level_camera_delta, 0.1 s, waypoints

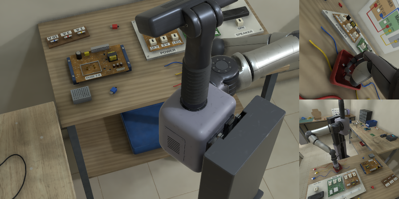R 168 1361 1205, 0 100 0, -30 0 95, 0, tips 15 31 90, 16 44 92, 5 38 53, -9 36 47. Base. Camera 1365, -2 80 61, 100 2 0

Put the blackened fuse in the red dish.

R500500500500501500504t500495500i499506500m500500500r500500500 B501500500
